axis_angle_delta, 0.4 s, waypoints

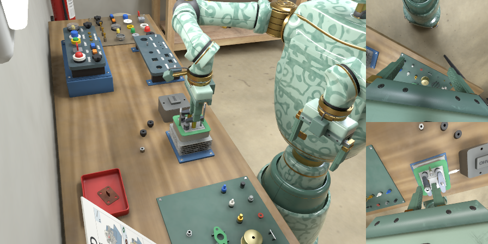R 458 -181 146, -1 -1 -100, -36 -93 1, 24. L 340 138 198, 0 -1 -100, 0 100 -1, 110. Base. Camera 958 368 740, -49 -59 -65, -80 59 6

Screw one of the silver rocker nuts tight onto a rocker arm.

right position: 0.0 0.0 0.0; rotation: 0.01 0.01 1.00 50.9
left position: 0.0 0.0 0.0
base: 0.0 0.0 0.0
